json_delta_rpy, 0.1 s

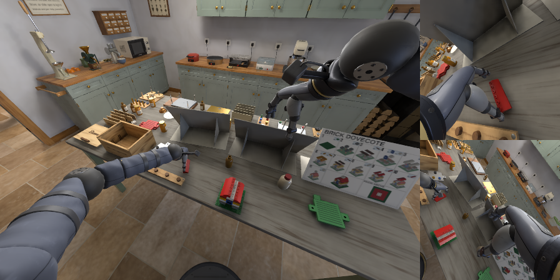R 460 -200 472, -1 0 -100, 99 17 -1, 87, tips 15 -4 124, 24 97 125, 6 98 125, -10 40 66, -22 39 60. L 656 146 50, -1 0 -100, -100 1 1, 96, tips 15 12 123, 24 -106 124, 7 -107 125, -10 -40 66, -22 -39 59. Base. Head 0 43. Camera 132 0 713, 73 0 -68, 0 -100 0

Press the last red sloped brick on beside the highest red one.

{"right": {"position": {"x": 0.0, "y": 8.2, "z": -22.0}, "rotation": {"roll": 0.0, "pitch": -0.6, "yaw": 3.9}, "grip": 0.67, "index": {"index_x": 0.0, "index_y": -1.1, "index_z": 0.0}}, "left": {"position": {"x": -0.4, "y": 0.3, "z": -8.4}}}
